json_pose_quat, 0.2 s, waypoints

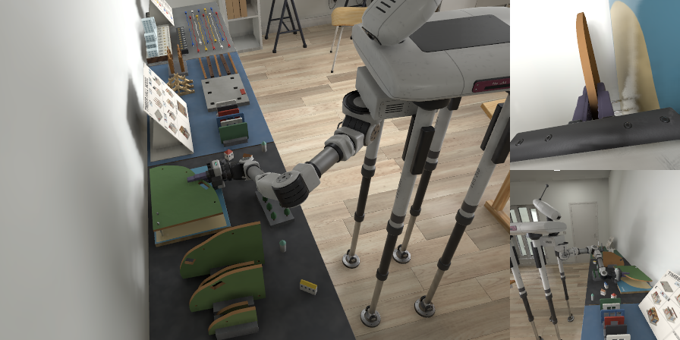R 857 -43 87, 99 14 -4, -3 -3 -100, 10. Base. Camera 637 1021 1084, -2 -74 -68, -99 10 -8
{"arm": {"position": [0.857, -0.043, 0.087], "rotation": [0.517, -0.549, 0.466, -0.464], "gripper": 0.010}, "base": [0.000, 0.000, 0.000]}

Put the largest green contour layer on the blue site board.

{"arm": {"position": [0.857, -0.043, 0.081], "rotation": [0.508, -0.558, 0.467, -0.462], "gripper": 0.000}}
